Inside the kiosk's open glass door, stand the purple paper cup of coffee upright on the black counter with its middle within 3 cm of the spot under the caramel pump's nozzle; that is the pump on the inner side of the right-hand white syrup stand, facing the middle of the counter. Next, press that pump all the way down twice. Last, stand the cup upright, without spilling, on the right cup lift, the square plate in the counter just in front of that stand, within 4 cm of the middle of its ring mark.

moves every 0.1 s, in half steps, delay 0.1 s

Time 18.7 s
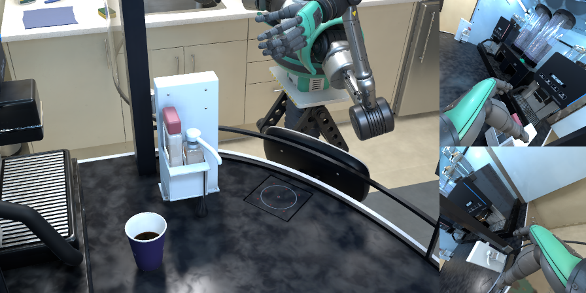C535 R466609640533536413406518471096t515488623i521606624m504606625r487607622l472604602e488657738 L527605517404528500500501600096t515512623i521394624m504394625r487393622l472396602e602673535

hold
L495510483502504499500
L484524457501510497500
L474540431503518497500
L466552414503520497500
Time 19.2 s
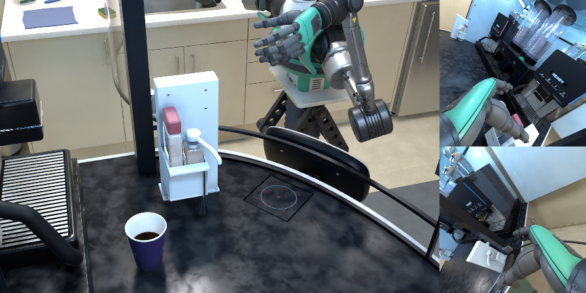C535 R466609640533536413406517471096t515488623i521606624m504606625r487607622l472604602e488657738 L525608511405529505505500600096t515512623i521394624m504394625r487393622l472396602e602675535

L464560407504520499500
L464564407502520499500
L465564408502518499500
L463566411500516500500
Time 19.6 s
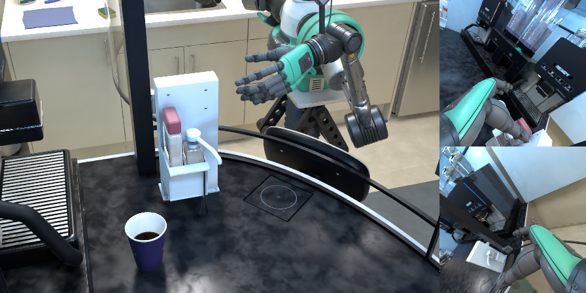C535 R466609640533536413406518471096t515488623i521606624m504606625r487607622l472604602e488657738 L516622490407530522522498597096t515512623i521394624m504394625r487393622l472396602e600680537

L462568413499514498500
L463570415497512499500e498478492
L463572417494510495500
L464576421494508494500
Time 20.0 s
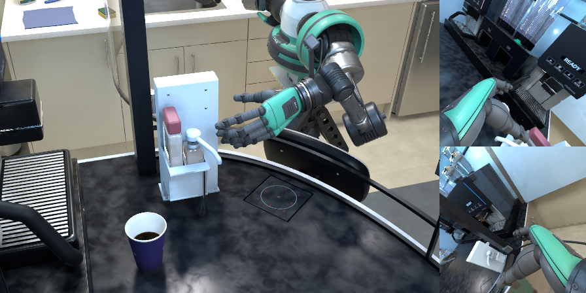C535 R466609640533536413406517471096t515488623i521606624m504606625r487607622l472604602e488656739 L509637473411533531532499595096t515512623i521394624m504394625r487393622l472396602e598676535

L468576426493504490500
L472580433489502485500
L475582441488500481500
L471586448486498477500
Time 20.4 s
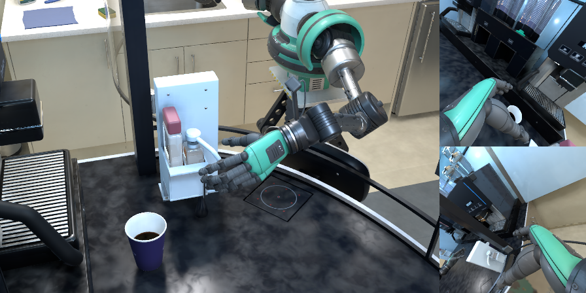C535 R466609640533536413406517471096t515488623i521606624m504606625r487607622l472604602e488657739 L503654458416543531535501594096t515512623i521394624m504394625r487393622l472396602e594668533

L460586460487498473500
L443588474489500472500
L429584489492500473500
L423580501493500479500
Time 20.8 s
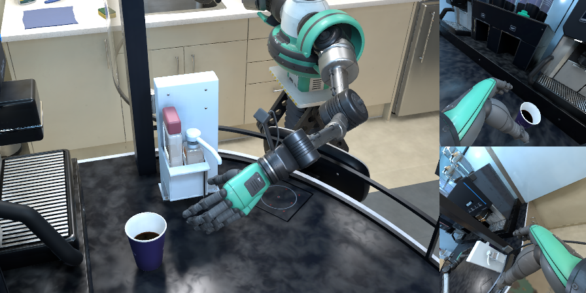C535 R466609640533536413406517471096t515488623i521606624m504606625r487607622l472604602e488657739 L494673452425560528536501593096t515512623i521394624m504394625r487393622l472396602e578667533

L428570510495500485500
L439558513497500490500
L457540511498500494500
L479518507
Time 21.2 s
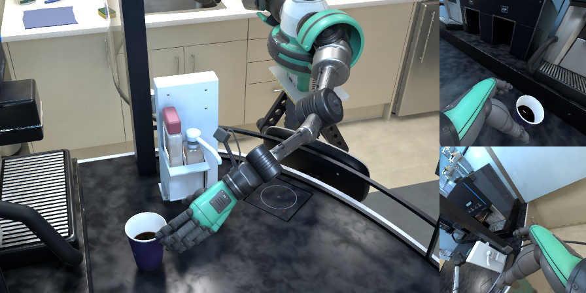C535 R466609640533536413406518471096t515488623i521606624m504606625r487607622l472604602e488657739 L481686454430566527536500593096t515512623i521394624m504394625r487393622l472396602e566667535

hold
L500498500
hold
hold
L483514505500498500500
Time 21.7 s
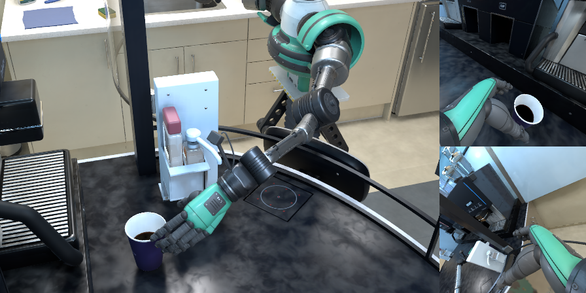C535 R466609640533536413406517471096t515488623i521606624m504606625r487607622l472604602e488657739 L480687454430567527536500593096t515512623i521394624m504394625r487393622l472396602e566667536

L465530509
L458538513
L459538515502498499500
L462538514503496501500
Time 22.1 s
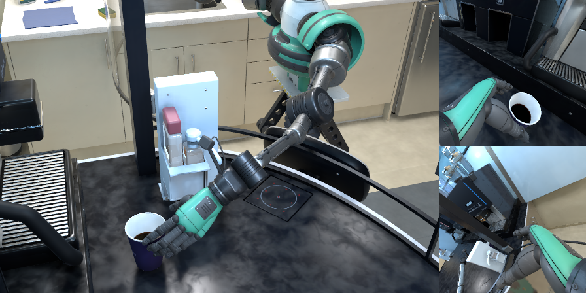C535 R466609640533536413406518471096t515488623i521606624m504606625r487607622l472604602e488657739 L474693456430566526535500594096t515512623i521394624m504394625r487393622l472396602e560668538

L466536513501496504500
L476530510501498504500
L482524508501498504500
L489512506
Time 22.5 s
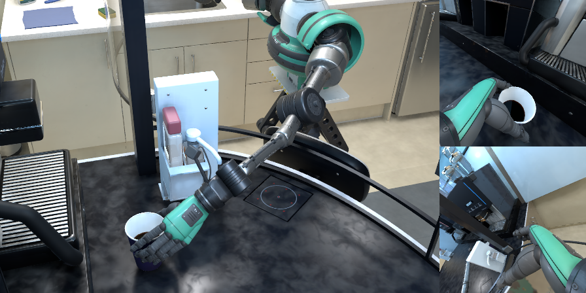C535 R466609640533536413406518471096t515488623i521606624m504606625r487607622l472604602e488657739 L467700458428564526533499594096t515512623i521394624m504394625r487393622l472396602e555669540

hold
hold
hold
hold
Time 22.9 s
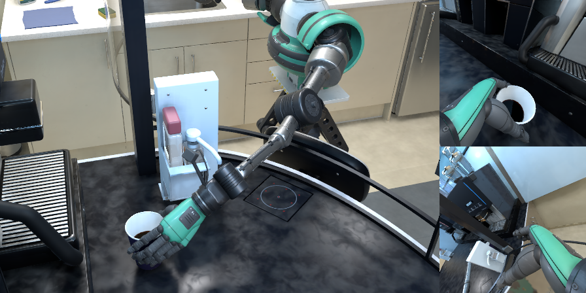C535 R466609640533536413406517471096t515488623i521606624m504606625r487607622l472604602e488657739 L466701458427564525533500595096t515512623i521394624m504394625r487393622l472396602e556670540

hold
Lt500495501m500506500r500506500l500504502
Lt500489501m500511500r500511500l500508504
Lt500489501m500512500r500512500l500507504
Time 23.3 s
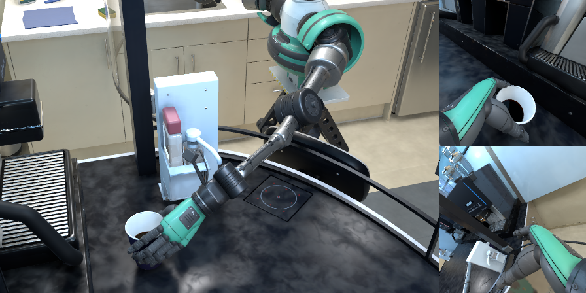C535 R466609640533536413406518471096t515488623i521606624m504606625r487607622l472604602e488657739 L466701458427564525533500595096t515509624i521394624m504398625r488397622l472398604e556670540

Lt500488500m500512500r500512500l500505502
Lt500488500m500512500r500512500l501506503
Lt500501500m500508500r500512500l501508503
Lt500496501i500504502m500501500r500495500l500499500
